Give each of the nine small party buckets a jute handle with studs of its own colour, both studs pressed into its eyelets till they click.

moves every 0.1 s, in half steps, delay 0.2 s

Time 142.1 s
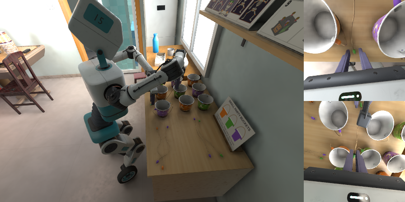C542 R543660462500600500492500600010e521581391 L495696459495600499525500403026e456609519

L499512502
L500504500500500500478
hold
hold
hold
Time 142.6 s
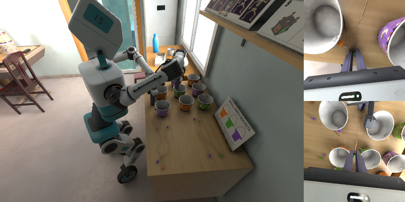C542 R543660462500600500492500600010e521581391 L495701460495600498535500406010e456612520

L500498500
R500498500 L500486500
R500496500 L500470500
R500494500 L500442500501500498500
R502492501 L499416502502498496500e487446507
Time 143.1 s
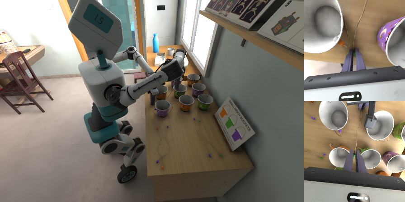C542 R543660462500600500492500600010e521581391 L495699460495600498535499406010e456611520

R502490501 L497392505500498496500e478432511
R502490501500496500500 L497378514498498495500
R500490500500490500500 L497384539498494495500
R498492499500486500500 L503398565499490497500
R493494501500480500500 L511426593497486496500
